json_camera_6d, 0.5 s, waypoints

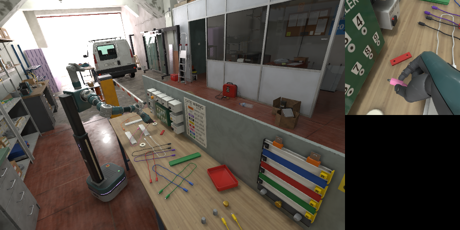R -207 66 1748, 51 48 71, 51 50 -70, 2, tips 16 36 124, 16 60 125, 7 45 62, -10 43 56, -22 42 51. Base. Camera 1763, -11 -89 -44
{"arm": {"position": [-0.207, 0.066, 1.748], "rotation": [0.694, -0.720, -0.014, 0.508, 0.503, -0.699], "gripper": 0.002, "thumb": [0.016, 0.036, 0.124], "index": [0.016, 0.060, 0.125], "middle": [0.007, 0.045, 0.062], "ring": [-0.010, 0.043, 0.056], "little": [-0.022, 0.042, 0.051]}, "base": [0.000, 0.000, 0.000]}

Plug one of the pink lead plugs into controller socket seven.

{"arm": {"position": [-0.193, 0.114, 1.773], "rotation": [0.668, -0.744, 0.022, 0.481, 0.408, -0.776], "gripper": 0.000, "thumb": [0.016, 0.043, 0.122], "index": [0.017, 0.053, 0.123], "middle": [0.006, 0.045, 0.063], "ring": [-0.010, 0.043, 0.056], "little": [-0.021, 0.041, 0.051]}, "base": [0.000, 0.000, -0.001]}
